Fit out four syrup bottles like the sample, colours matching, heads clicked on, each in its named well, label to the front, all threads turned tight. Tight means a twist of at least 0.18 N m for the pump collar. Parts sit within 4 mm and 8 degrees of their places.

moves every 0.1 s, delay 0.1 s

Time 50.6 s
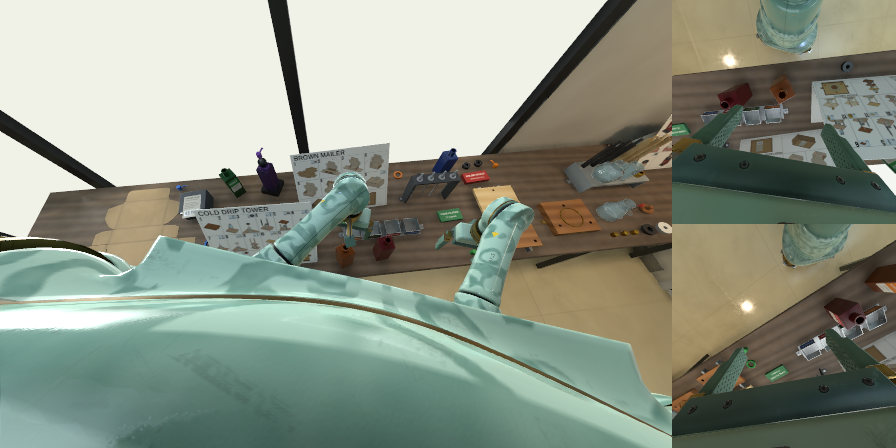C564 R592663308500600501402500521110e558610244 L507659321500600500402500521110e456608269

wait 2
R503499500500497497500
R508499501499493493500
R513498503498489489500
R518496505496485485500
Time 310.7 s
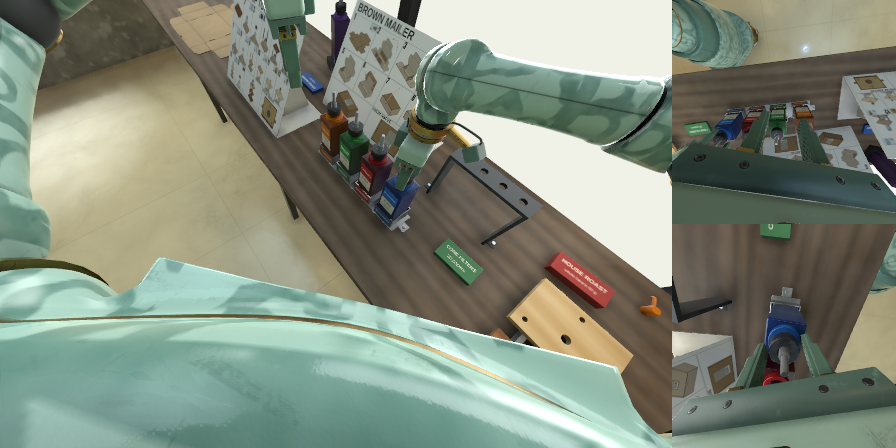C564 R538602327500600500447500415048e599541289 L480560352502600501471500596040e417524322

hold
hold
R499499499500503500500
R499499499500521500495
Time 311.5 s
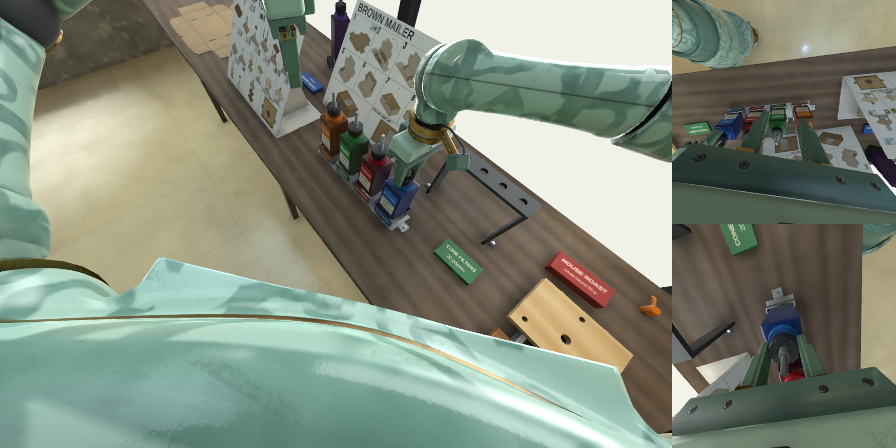C564 R538602328500600500412500452037e598537290 L480560352501600501471500596040e417524322

R499500499500550500500
R499500499500550500500e498490501
R499500500500550500500
R499500500500551501500
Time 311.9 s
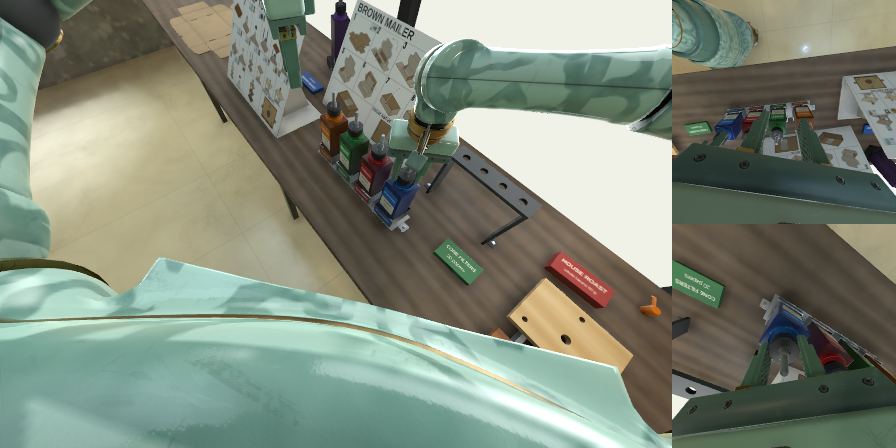C564 R538602327501600500403501526037e597531290 L480560352501600501471500596040e416524322

R499500500501549500500
R499499500501537500500
R499499500500526500500
R499499500500516501500
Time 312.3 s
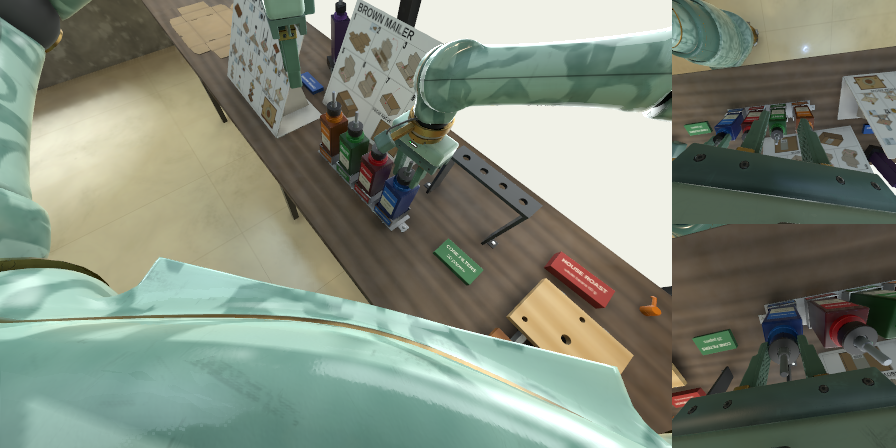C564 R538602327501600500441501581038e596526291 L480560352501600501471500596040e416524322

R499499500500508501500
R499499500501504500500
hold
hold
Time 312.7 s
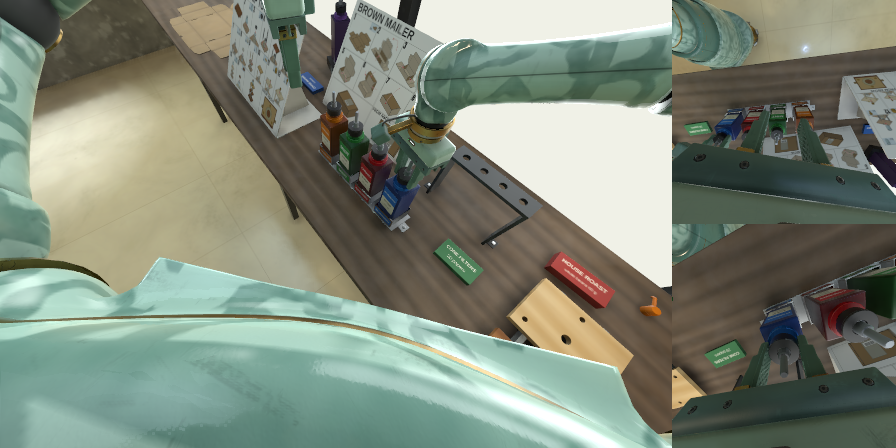C564 R538602327501600499454501589037e595524291 L480560352501600501471500596040e416524322

R499499500500500500511
hold
hold
hold
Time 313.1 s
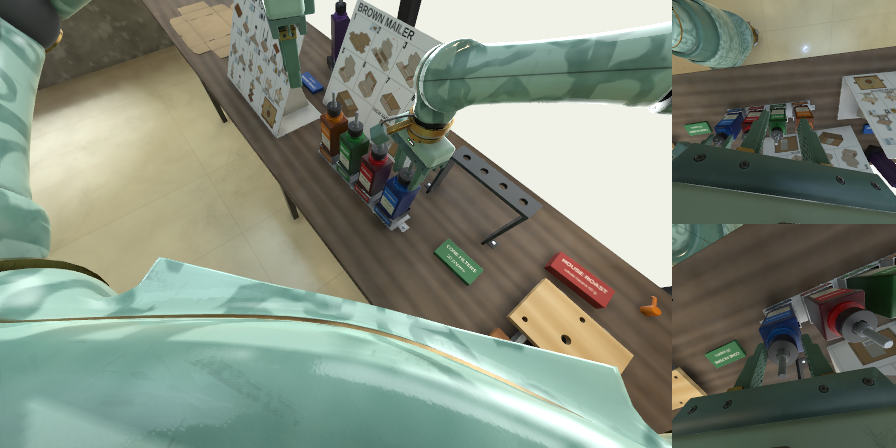C564 R538602327501600499455501589048e595524291 L480560352502600501471500596040e417524322

R501498499
R503491500
R506483501
R515482502
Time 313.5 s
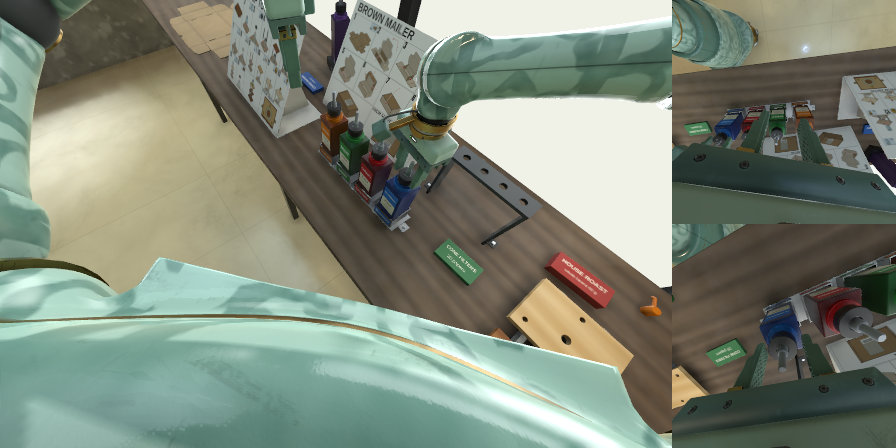C564 R539599328501600500455501589048e596523290 L480560352502600501471500596040e417524322

R526484504
R540488506
R550491507
R553493506
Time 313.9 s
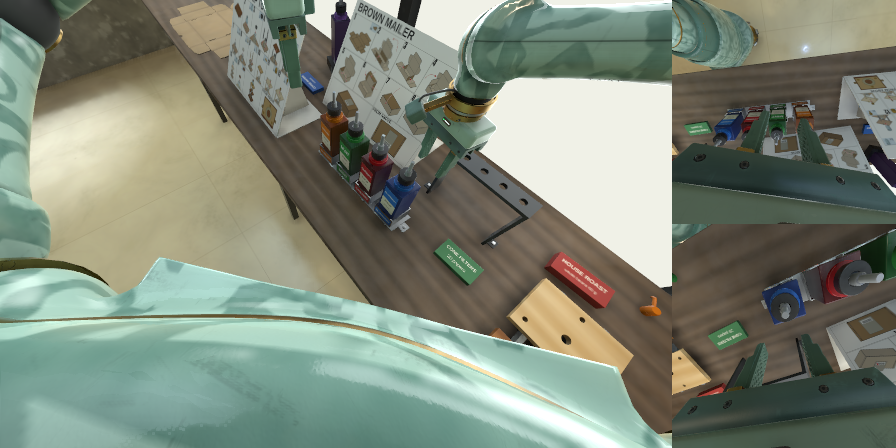C564 R553593330501600500455501589048e603520285 L480560352502600501471500596040e417524322

R554495504
R555498500500499500500
R554500497500497500500
R555500496500496499500
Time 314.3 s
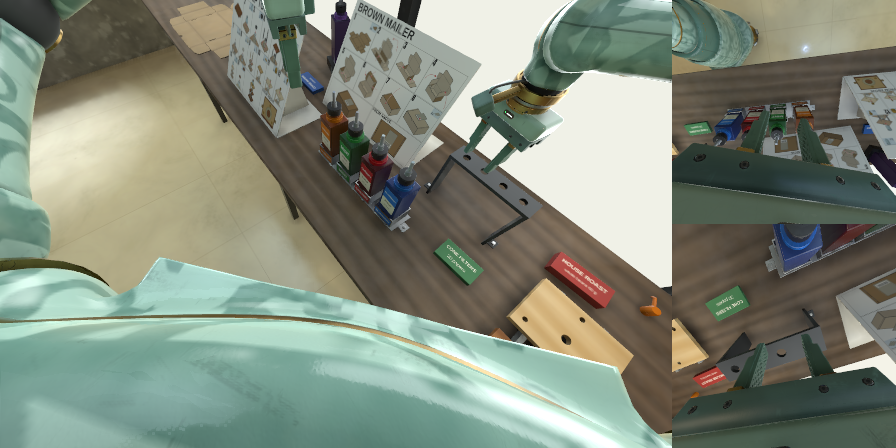C564 R577591331500600500453500588048e616522275 L480560352502600501471500596040e417524322

R554500494500495499500
R553501492500494500500
R552502489500494500492
R552502486500493499500
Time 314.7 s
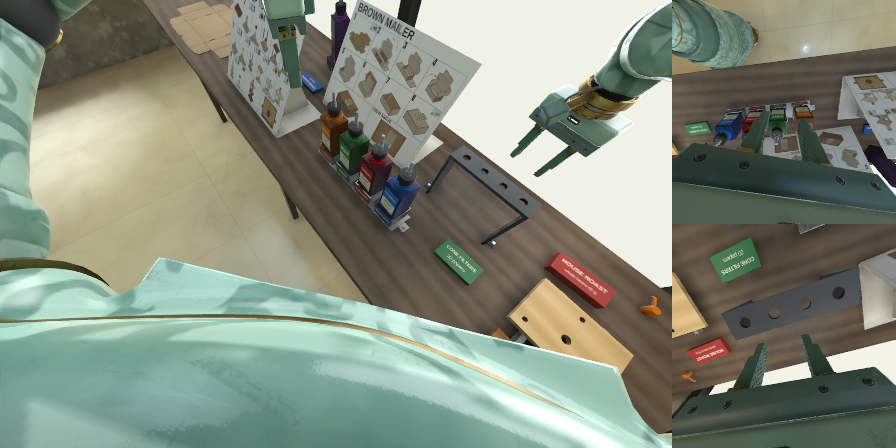C564 R601592329500600500446500584047e625525263 L480560352502600501471500596040e417524322

R552502484500492499500
R550504480500492500500
R549505477500492500500
R548505475500492499500
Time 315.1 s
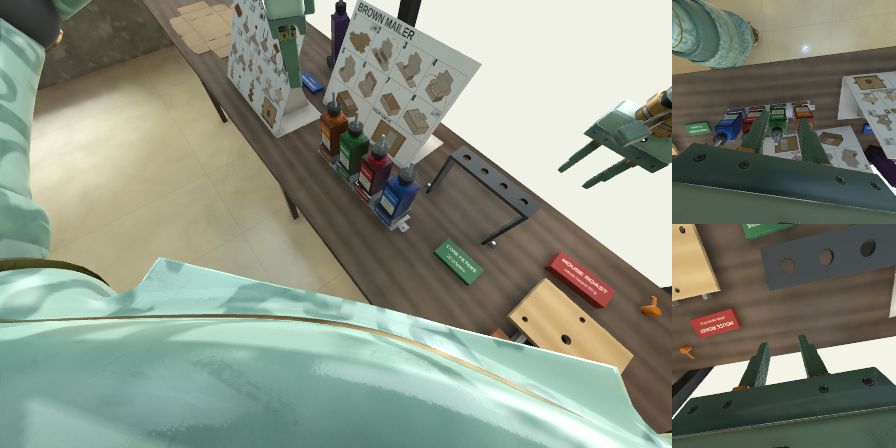C564 R623593321499600500436500577040e631529251 L480560352502600501471500596040e416524322

R547506472500493499500
R545507470500493500500
R542508467499492500500
R541510464499492499500
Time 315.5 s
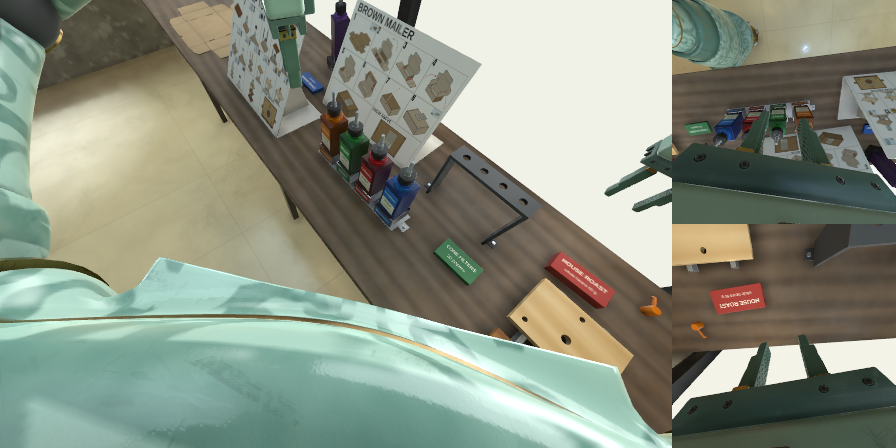C564 R644596309499600500428499569040e635532239 L480560352502600501471500596040e416524322

R539511463500492499500
R536512462500493500500
R534514461500495500500
R533517461500497500500
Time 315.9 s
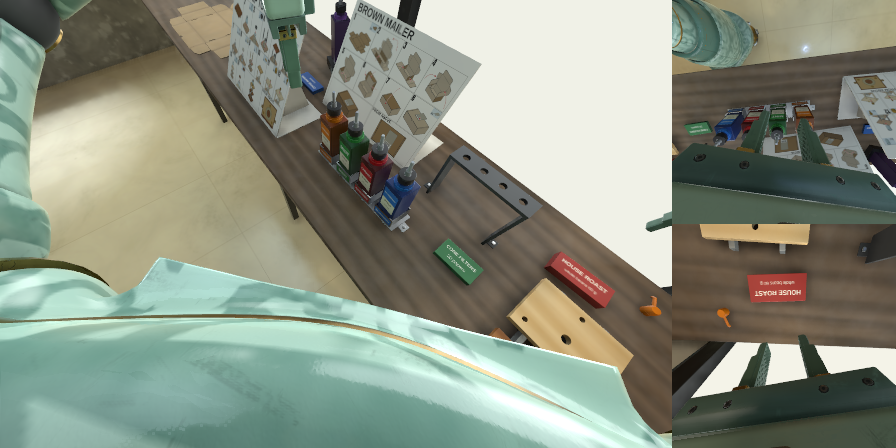C564 R661602292499600500420500560040e637535227 L480560352502600501471500596040e416524322

R531520460500498500500
R528523460
R525527461500500499500
R521533464
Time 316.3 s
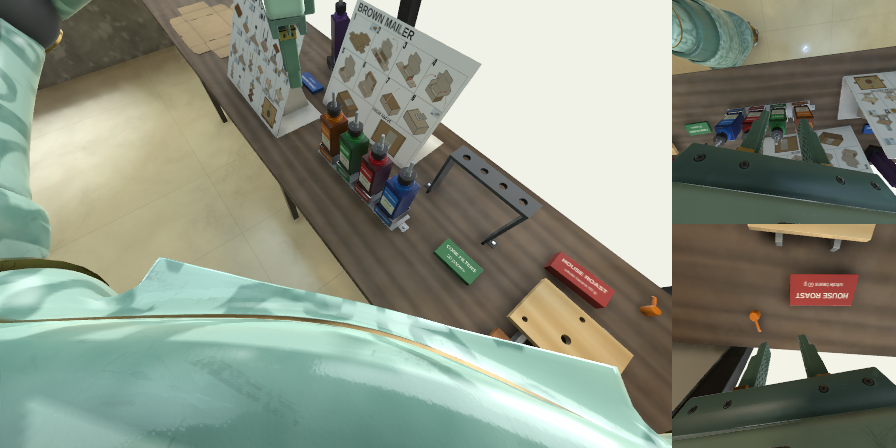C564 R675612275499600500419499558040e637536217 L480560352502600501471500596040e416524322

R517537470
R512539479
R507535489
R503520495
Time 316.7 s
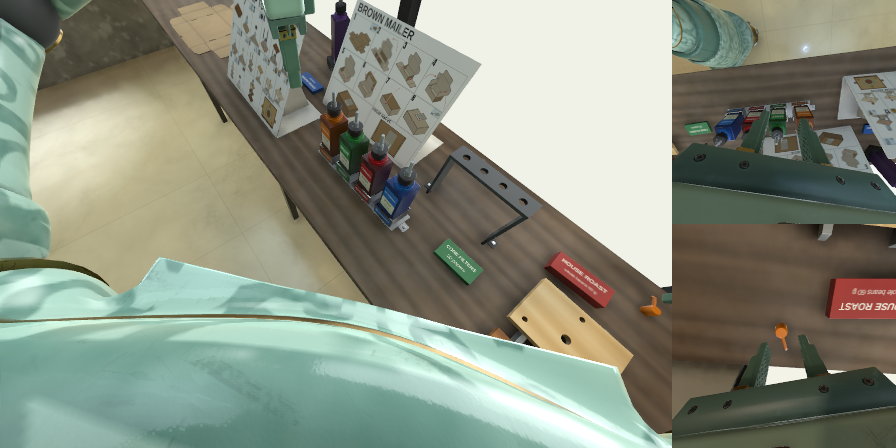C564 R682630263500600500419500559040e637540218 L480560352502600501471500596040e416524322

R500506498
hold
hold
R500499500
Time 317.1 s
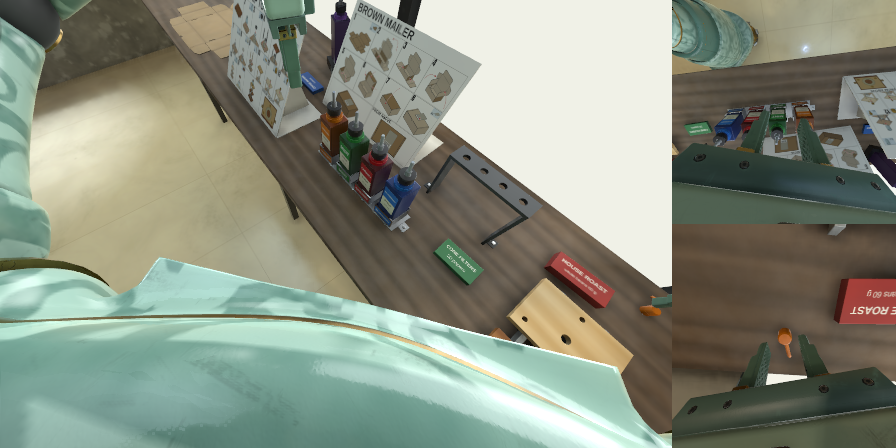C564 R682632262500600500419500559040e637541219 L480560352501600501471500596040e416524322

hold
R499499501
hold
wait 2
R500507500
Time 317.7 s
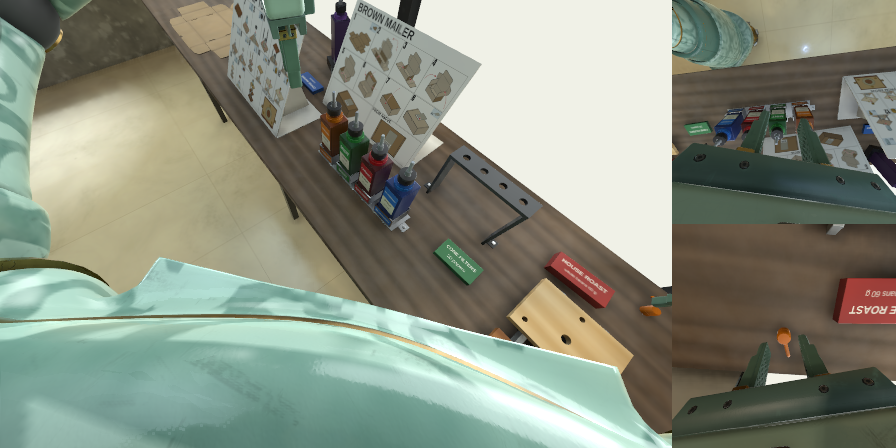C564 R682631263500600500419500559040e637541219 L480560352501600501471500596040e416524322

R500515500e500503512
R500520500
R500519500
R499515499
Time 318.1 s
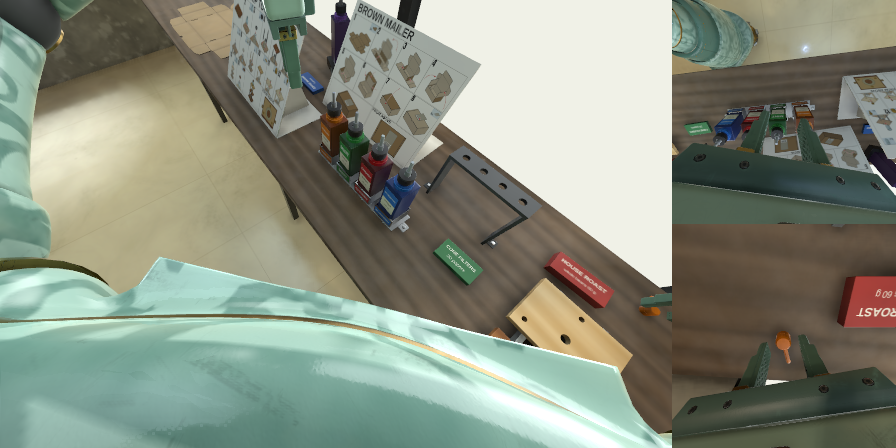C564 R682638263500600500419500559040e637543223 L480561352502600501471500596040e416524322

R500509500
hold
hold
hold
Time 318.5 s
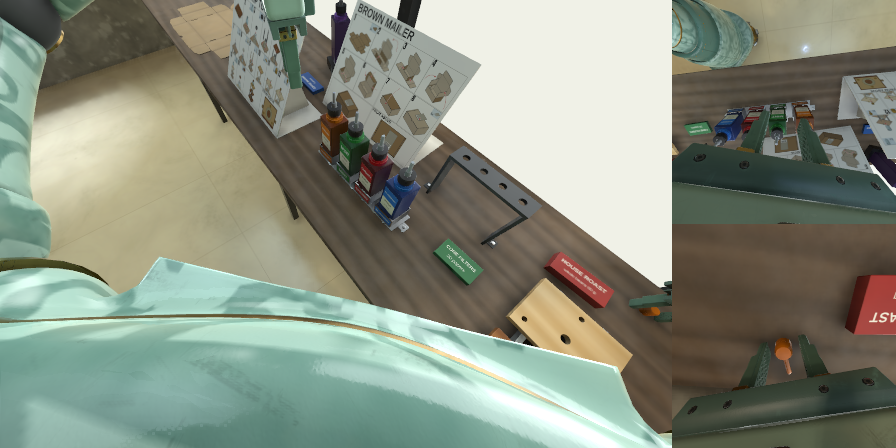C564 R682642263500600500419500559040e637545226 L480561352502600501471500596040e417524322

R500501499500500500474
hold
hold
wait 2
R499501500500500500490
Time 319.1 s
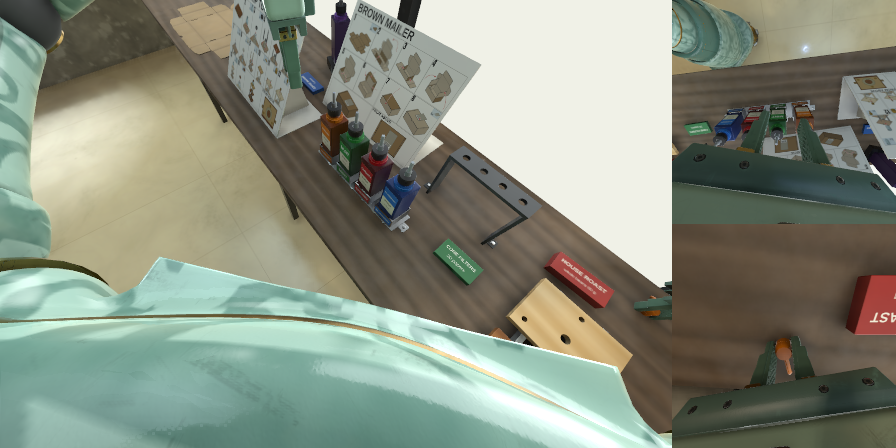C564 R682642263500600500419500559021e637545226 L480561352502600501471500596040e417524322

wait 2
R499484501500488500500
R498468501500476500500
R495460502500470500500
R492459506500466500500
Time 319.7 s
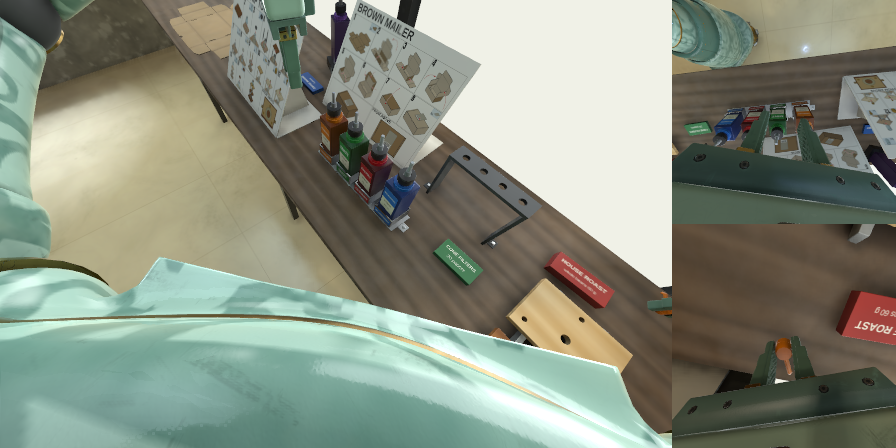C564 R681633263500600500407500538021e637541221 L480561352501600501471500596040e416524322

R488462511500463500500
R482467515499463501500
R476476519499463501500
R472484523500464500500
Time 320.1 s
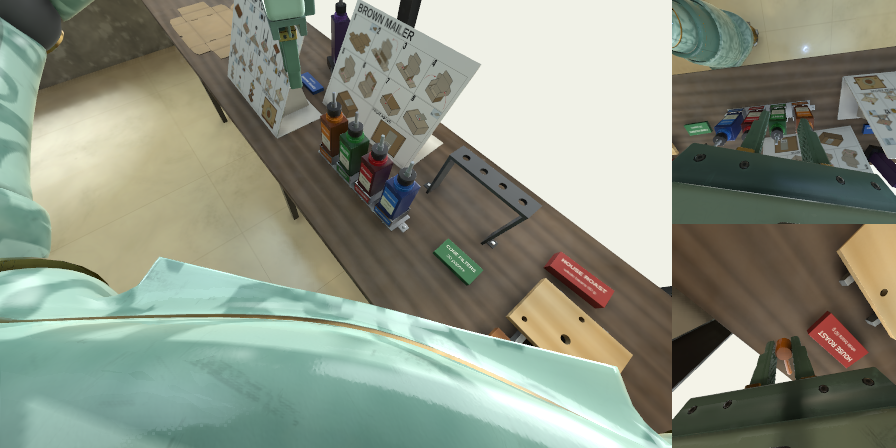C564 R675618269500600500401500483021e637537213 L480561352501600501471500596040e416524322

R472491523500472500500
R476496520500481500500
R486499512500490501500
hold
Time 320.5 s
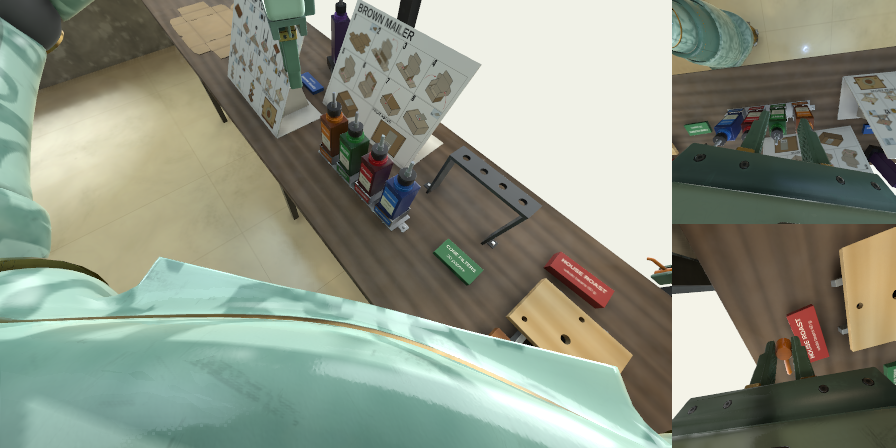C564 R664614278500600500415500447021e637536215 L480561352501600501471500596040e417524322

hold
hold
hold
hold
B500501500
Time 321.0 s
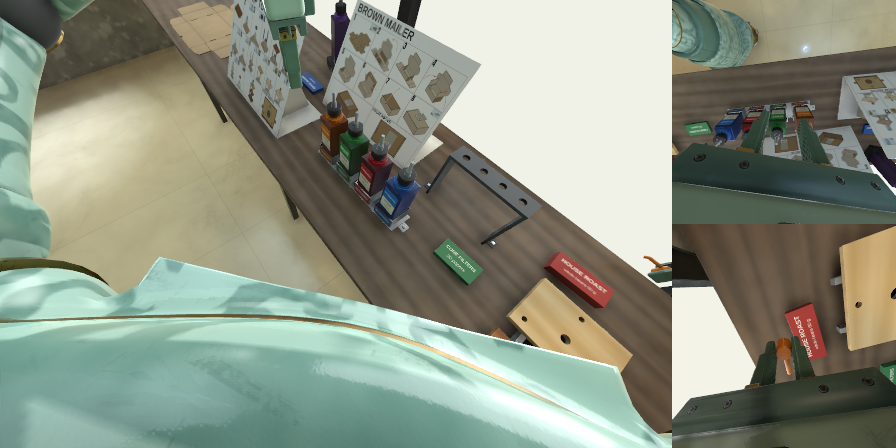C564 R663614278499600500415499447021e637537215 L480561352502600501471500596040e417524322

B501504498
B502509495
B503514492
R498499500 B504518490
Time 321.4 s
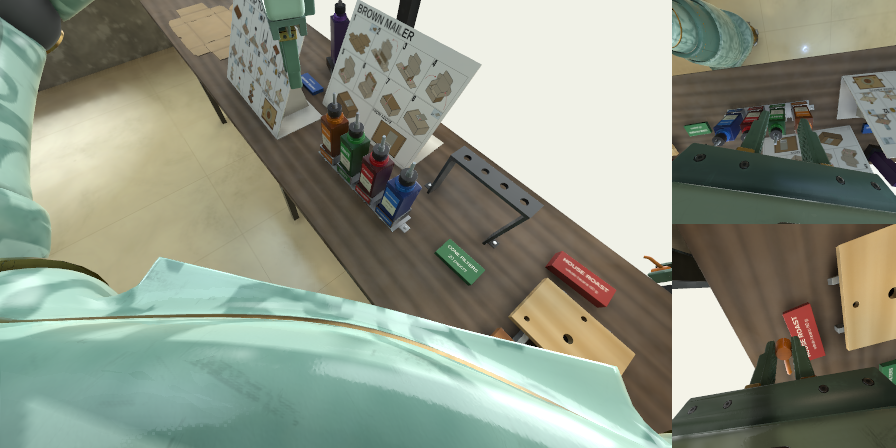C564 R663615278499600500415499447021e637537216 L480561352501600501471500596040e416524322

B506523487
B507528485
B507532482
B508536480
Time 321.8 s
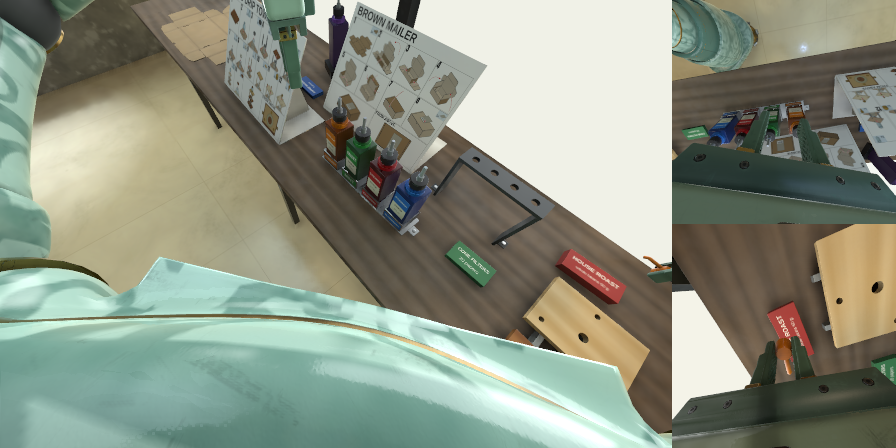C564 R663615278499600500415499447021e638537216 L480561352501600501471500596040e417524321

B510540478
B511544476
B512547474
B512551472
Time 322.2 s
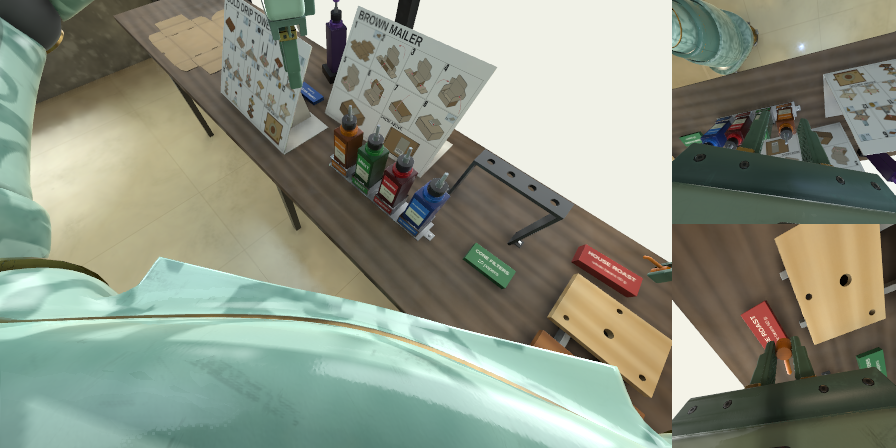C564 R663615278499600500415499447021e639537216 L480561352501600501471500596040e418524320

B513554470
B514557468
B515559467
B516562466
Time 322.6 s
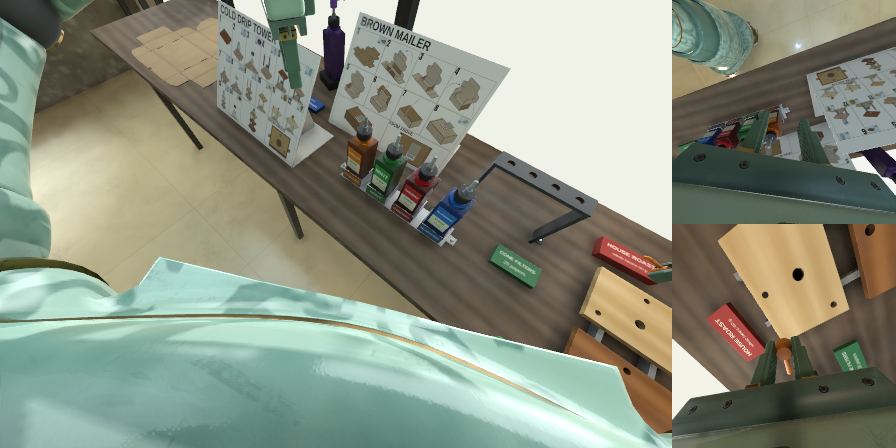C564 R663615278499600500415499447021e640537216 L480561352501600501471500596040e418524320

B516564465
B517566463
B517567462
B517568462
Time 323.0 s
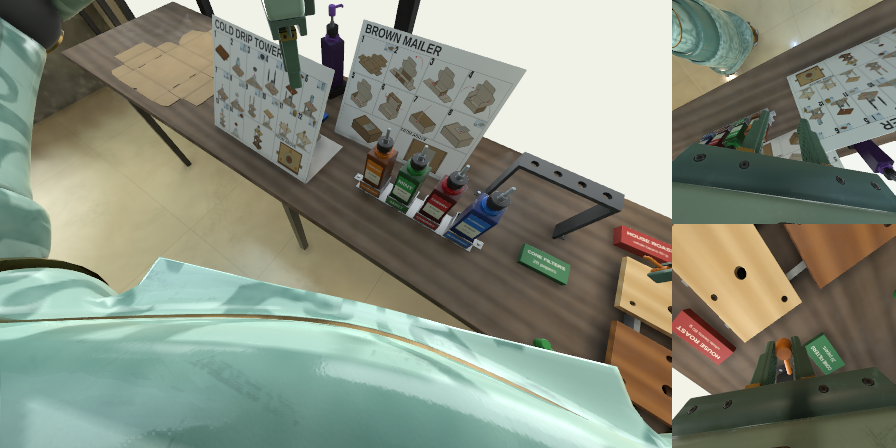C564 R663614278499600500415499447021e641537216 L480561352502600501471500596040e419524319

B518570462
B518570461
B518571460
B519571460
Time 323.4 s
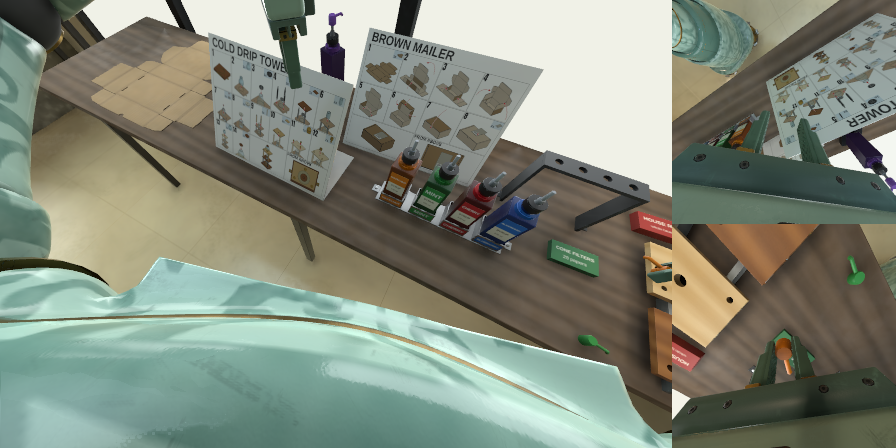C564 R663614278499600500415499447021e641537216 L480561352502600501471500596040e419524319

B519571461
B518570462
B517569462
B517567462
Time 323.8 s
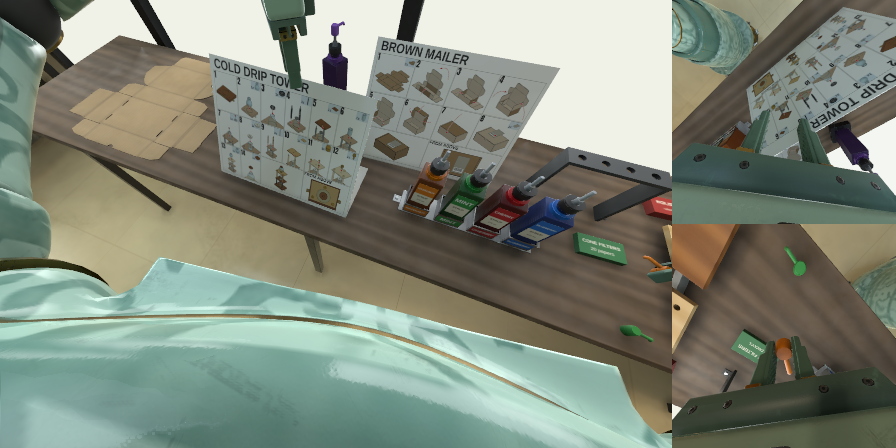C564 R663614278499600500415499447021e641537216 L480561352502600501471500596040e419524319

B517567462
B517565464
B516563466
B515560467
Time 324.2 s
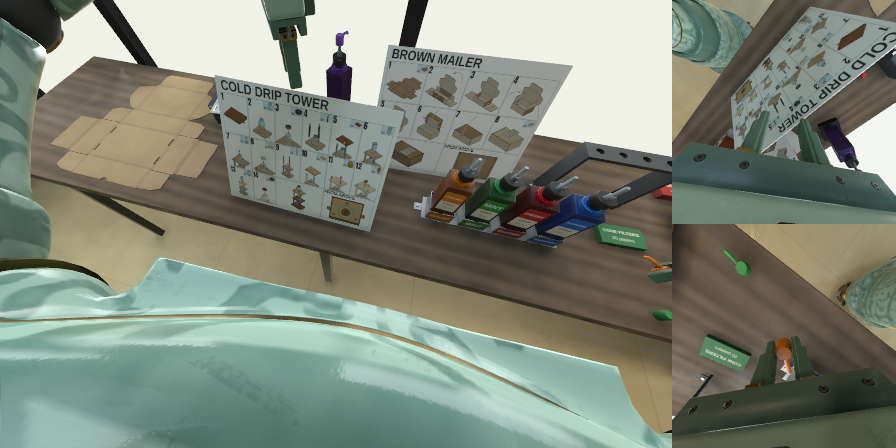C564 R663614278499600500415499447021e641537216 L480561352502600501471500596040e419524319

B514558468
B514555469
B513551471
B512548473
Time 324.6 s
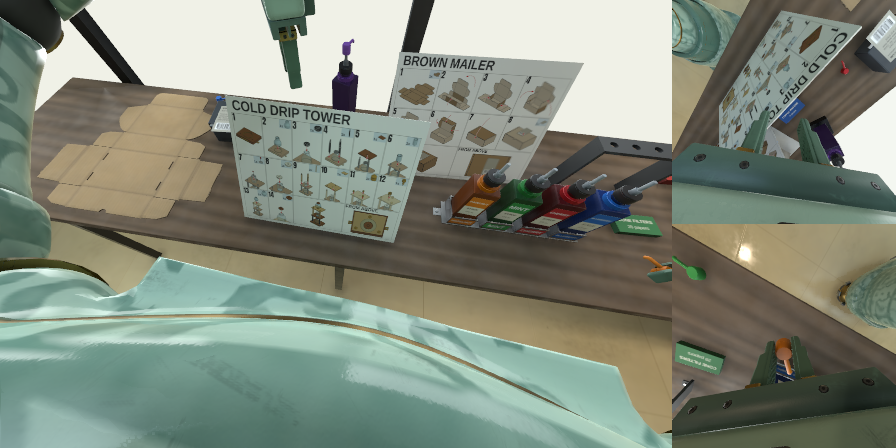C564 R663614278499600500415499447021e637537215 L480561352502600501471500596040e417524322

B510544476
B509541478
B509537480
B508533481
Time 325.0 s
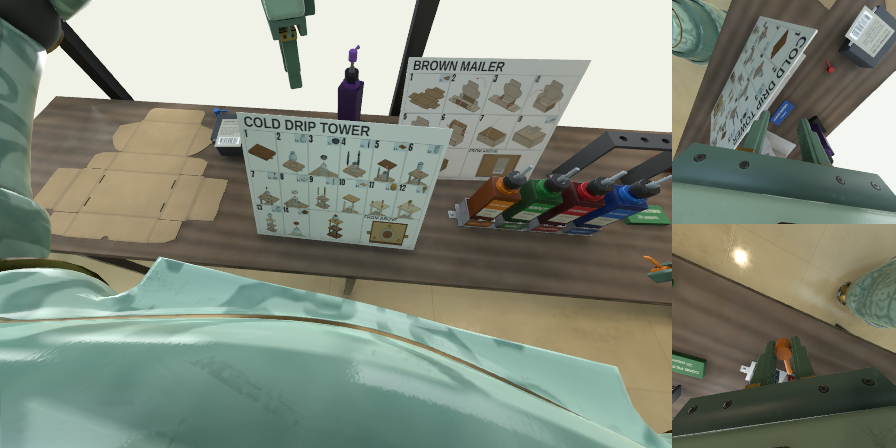C564 R663614278499600500415499447021e639537216 L480561352502600501471500596040e418524320

B507529484
B506524487
B505519489
B503515491
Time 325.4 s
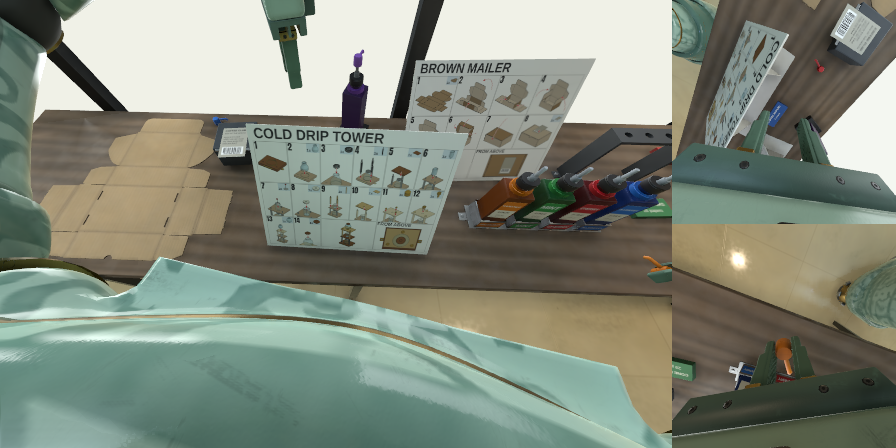C564 R663614278499600500415499447021e638537215 L480561352502600501471500596040e417524321

B502511494
B501506497
hold
hold
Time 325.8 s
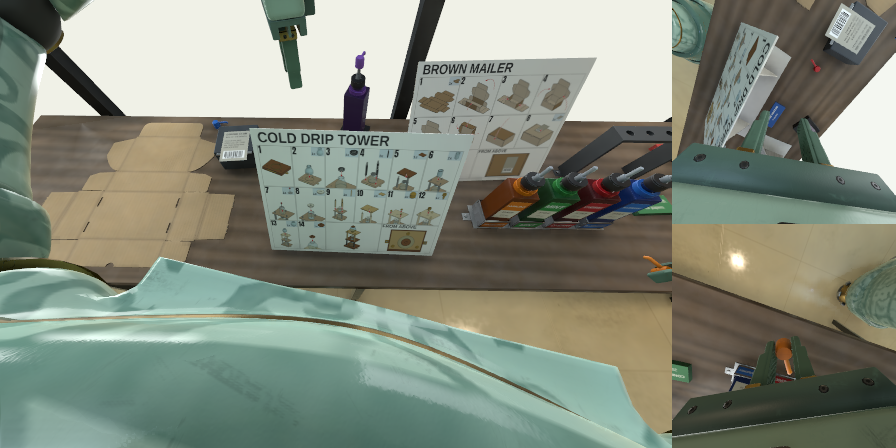C564 R663614278499600500415499447021e637537215 L480561352502600501471500596040e417524322

R500482500500486500500 L487500510500496500500
R498463501500472500500 L473502522500493500500
R494456503500467500500 L466511528500491500500
R493456505500466500500 L467521528500489500500
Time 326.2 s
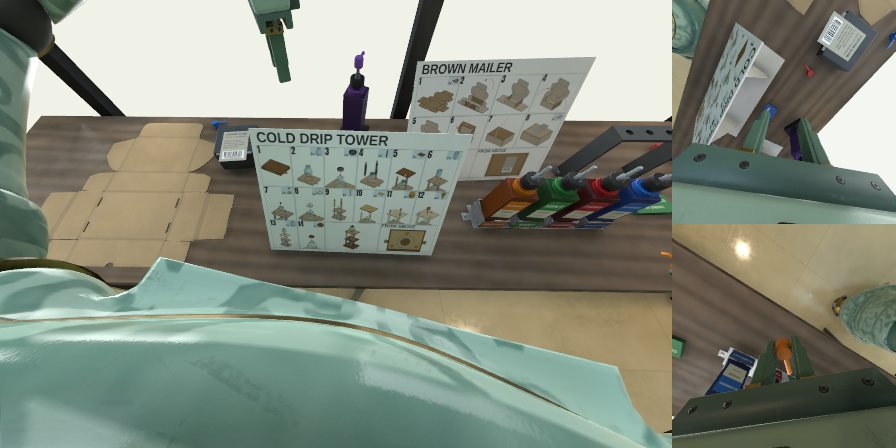C564 R662602279499600500438500422021e637535213 L471563361501600500463500593040e413526321

R491458507499467500500 L473531524500489500500
R488459509499466500500 L478540519501489500500
R482462513500466500500 L482546514501489500500
R478466517500466501500 L486548510501489500500
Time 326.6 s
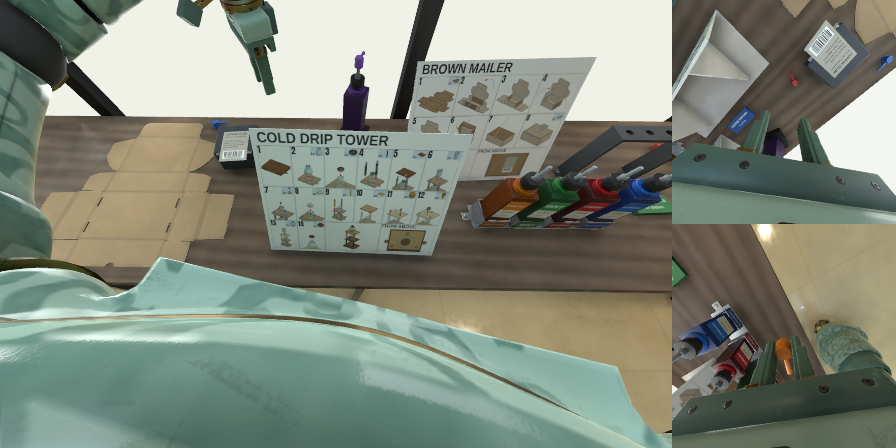C564 R657584283500600500485500401021e637533214 L460580369502600500447500585040e409536319

R474472520499466501500 L490549508501489500500
R471477522500467500500 L493550507500489500500
R468483524500467500500 L495550505500490500500
R466488526500466500500 L496551503501490500500
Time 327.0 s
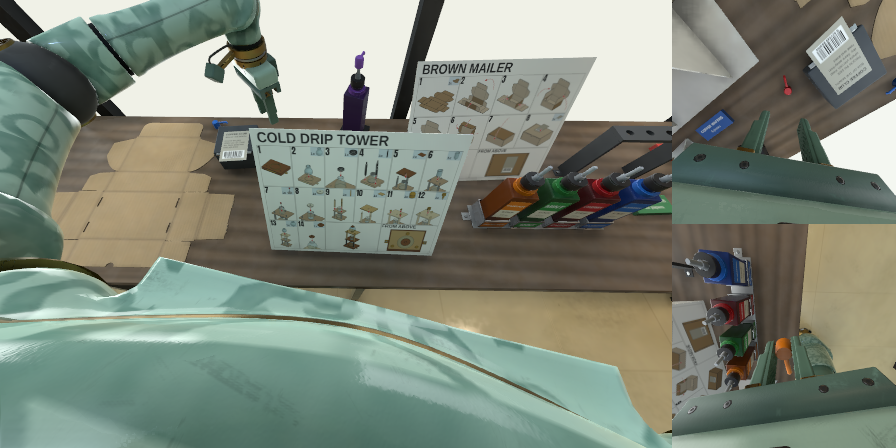C564 R646574292500600500531500405021e637532220 L457599373501600500435501576040e408545318

R466493527500466501500e499495526 L497551502501490500500
R465497527500466501500e498494525 L498549501500491500500
R465499526501467500500e496498527 L500546500500493500500
R465500527500467500500e495501529 L500542500501494500500
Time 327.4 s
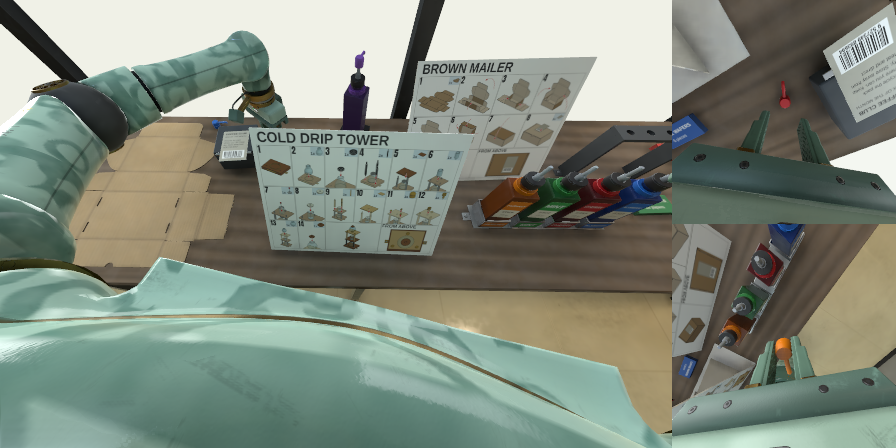C564 R631571303500600499575499434021e637530232 L455621373501600500425501566040e411555317

R465501527500467501500 L500524500
R466502526500467501500 L500508499
R466503526501471500500
R467505524501477500500
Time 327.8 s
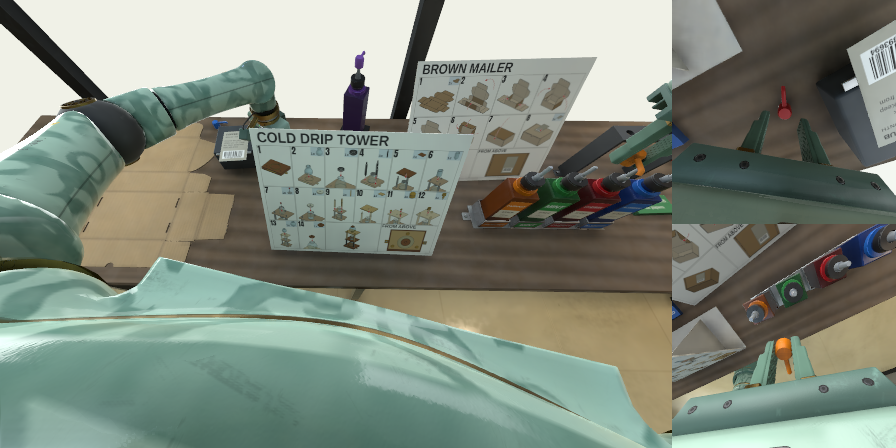C564 R615572316500600498598500478021e634531246 L455631374501600501422500563040e413561316

R476506518501488500500
R486507510
R494504504500500501500
R498501501
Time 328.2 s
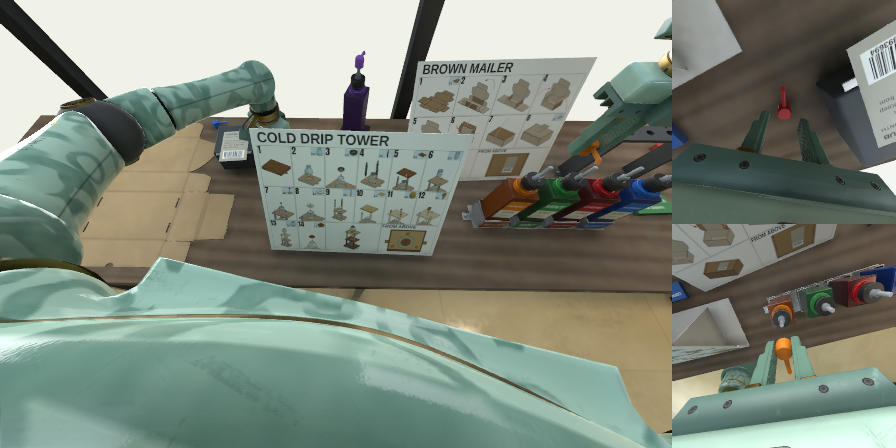C564 R606575322500600499600500494021e630533255 L455631374501600501422500563040e413561316

R500500500500500500500
R500500499
hold
hold
hold
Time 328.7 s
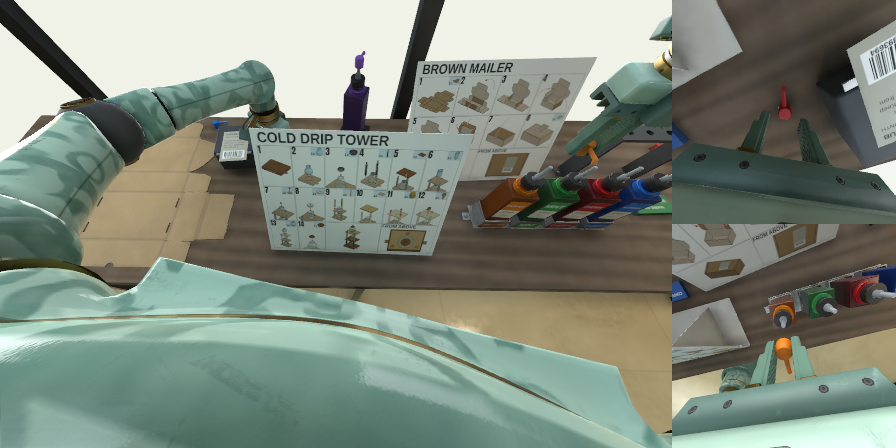C564 R606575323500600499600500494021e629533256 L455631374501600501422500563040e413561316

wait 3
R500500499
hold
hold
R500499499
L500504500
L499511500500499500500
L499517499
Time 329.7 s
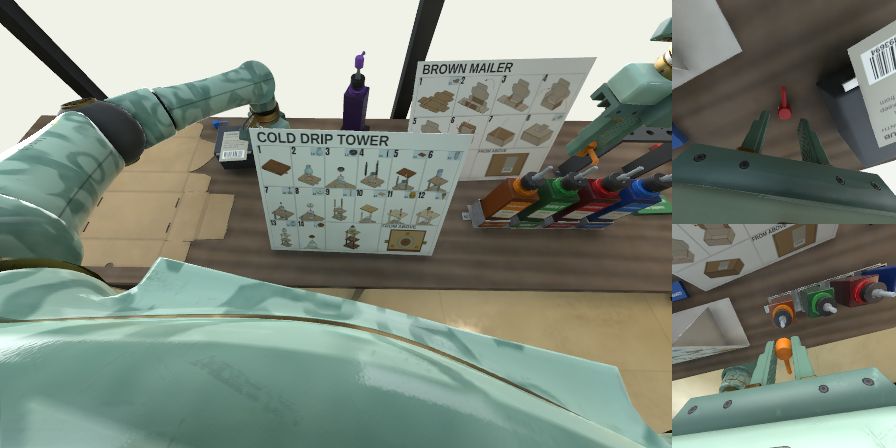C564 R606575322500600499600500494021e630533256 L455631374501600501422500563040e414561316

L499520500
L500518500
L500512499500500500500
L500505500
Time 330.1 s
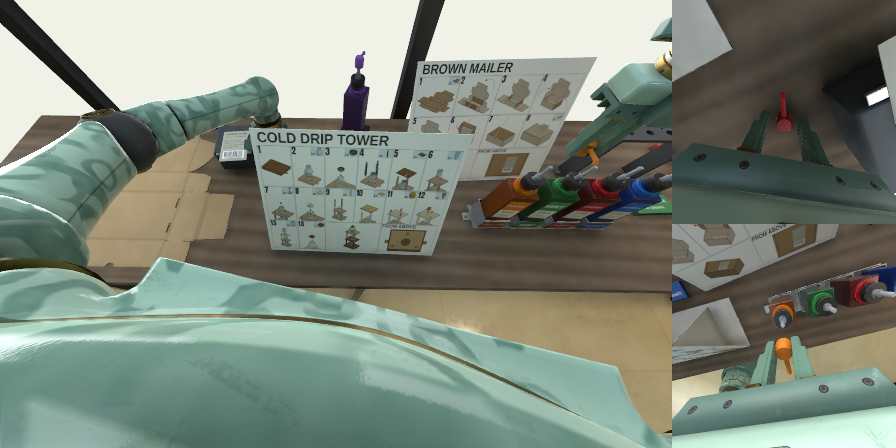C564 R606575322500600499600500494021e630533256 L455640374501600501422500562040e416565316

L500502500
hold
hold
L500501499500500500474
hold
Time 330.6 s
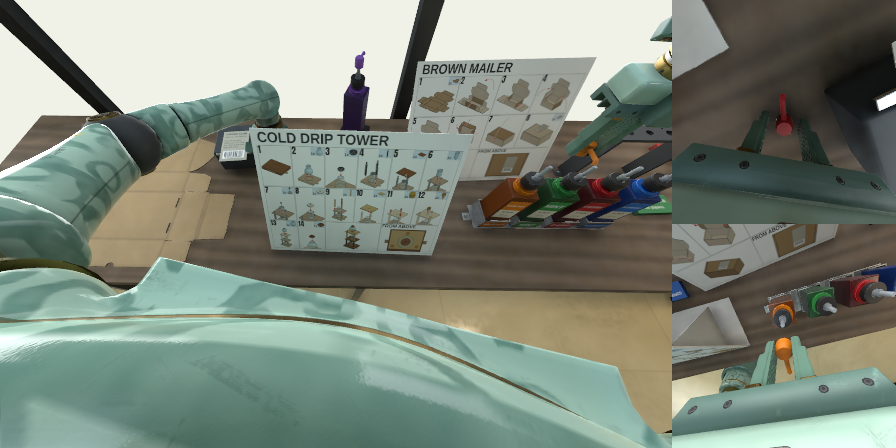C564 R606575322500600499600500494021e630533256 L455641374501600500422500562040e417566316

hold
hold
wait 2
R500508502 L500501500500500500490
R500518504500499500500
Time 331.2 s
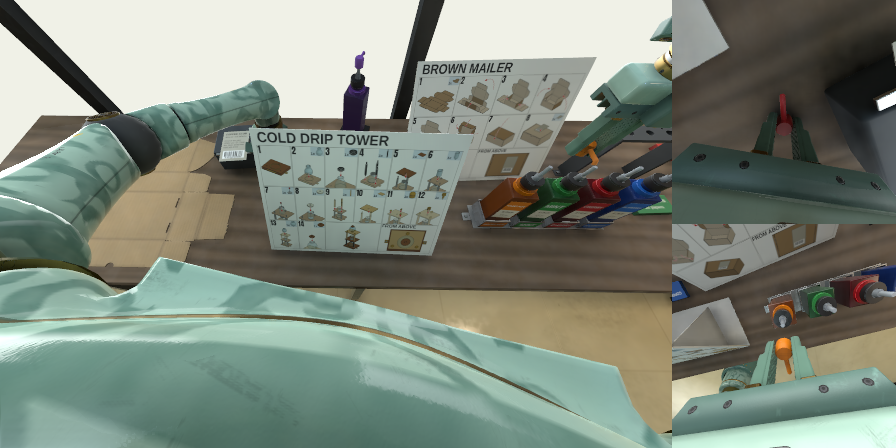C564 R606576323500600499600500494021e629534256 L455641374501600500422500562021e417566316

R500521506
R500519505501499499500
R500515503
R500511501
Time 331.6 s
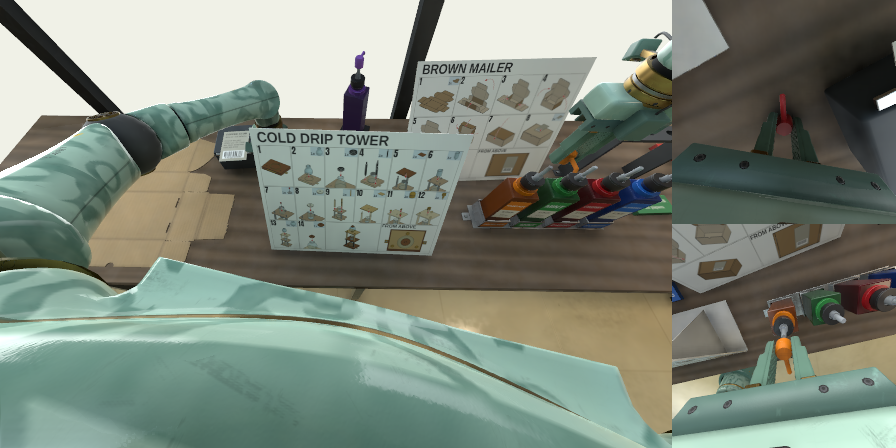C564 R606584325500600499600500495021e629537257 L455641374501600500422500562021e417566316

R500508500
R500506500
R500505500
R500505499
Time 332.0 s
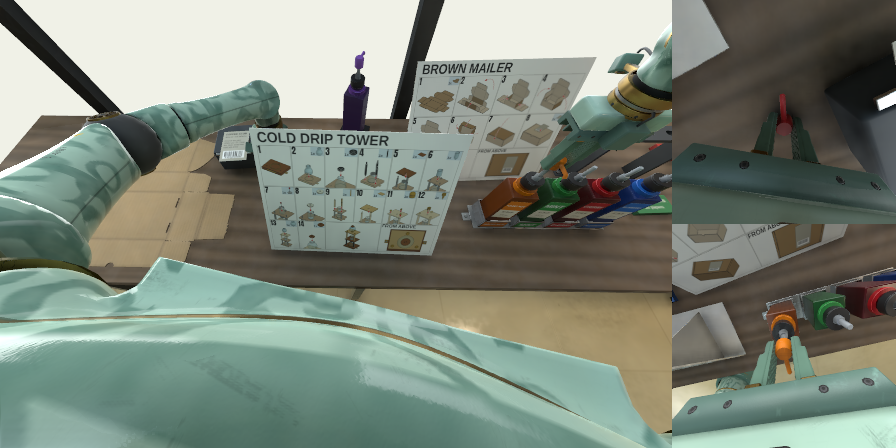C564 R606588325500600499600500496021e629539257 L455641374501600500422500562021e417566316

hold
R499501500
hold
hold
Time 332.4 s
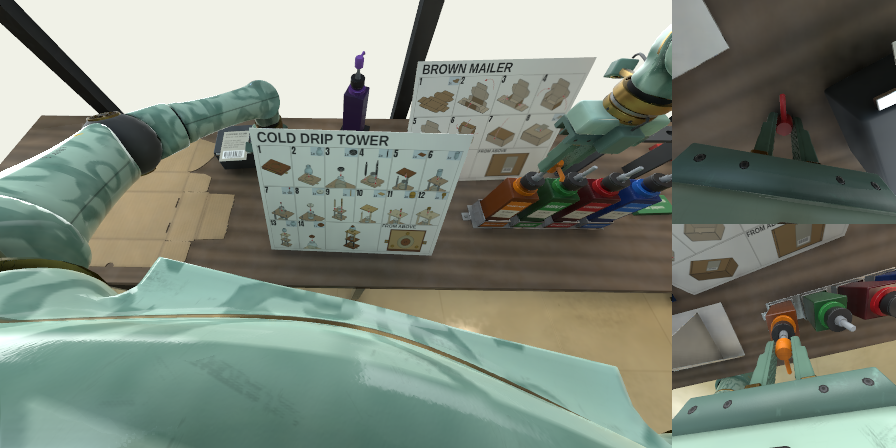C564 R606589325500600500600500496021e629540257 L455641374501600500422500562021e417566316

R500503500
R500506500
R500507500
R500510499
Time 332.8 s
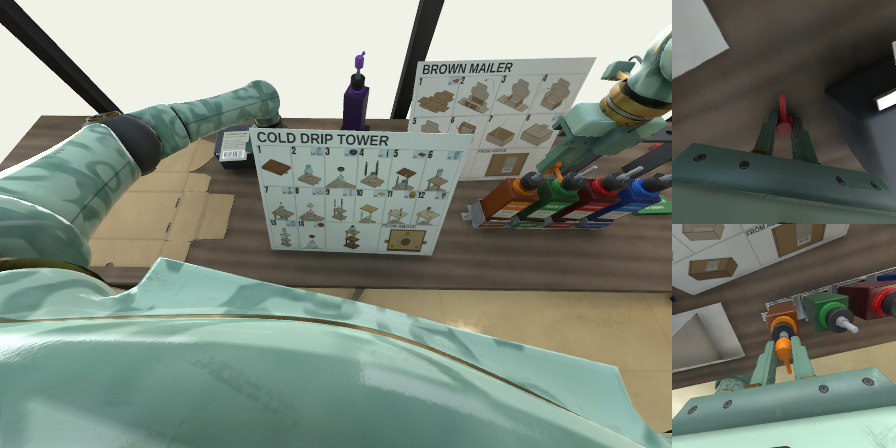C564 R606590325500600500600500496021e629541257 L455641374501600500422500562021e417566316

R500512499
R500514499
hold
R500512499
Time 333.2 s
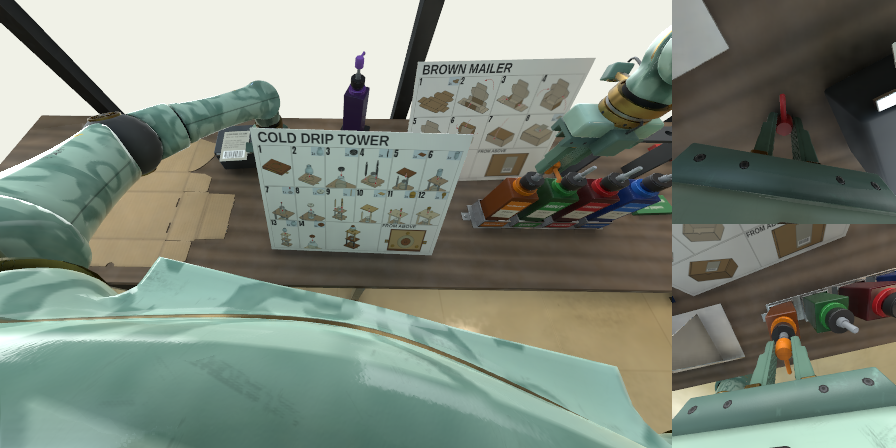C564 R606591325501600501600499496021e629541257 L455641374501600501422500562021e418566316

R500508499
R500503499
R500498499
R500494499
